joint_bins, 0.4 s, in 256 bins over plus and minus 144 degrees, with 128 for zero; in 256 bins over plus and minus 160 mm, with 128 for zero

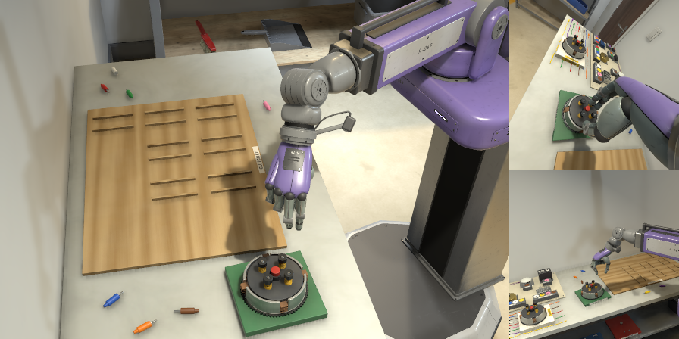R joints -17 93 16 23 -63 -40, 584 238 1031, 0 0 -100, 62 78 0, 32, tips 15 24 122, 24 71 123, 7 72 123, -9 31 78, -19 33 70. Torso joints 705. Base. Camera 997 916 1847, -32 -67 -67, -90 43 0

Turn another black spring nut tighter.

done
